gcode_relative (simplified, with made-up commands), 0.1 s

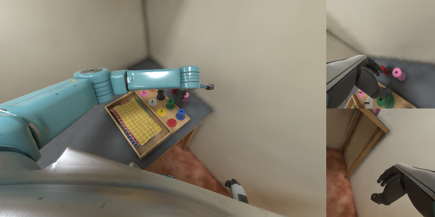R 200 -268 662, 10 0 -100, 100 0 10, 34, tips 15 22 125, 21 71 125, 4 71 126. L 535 49 875, -1 0 -100, -92 -39 1, 49, tips 15 -15 125, 21 -79 125, 4 -79 126. Base. Camera 128 19 1366, 51 15 -85, 27 -96 0

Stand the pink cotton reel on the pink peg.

T1 G91 G1 X0.0 Y0.0 Z0.0 A0.0 B0.0 C0.0 S34.3
T2 G91 G1 X7.0 Y-5.8 Z-0.6 A0.0 B0.2 C0.7 S49.8
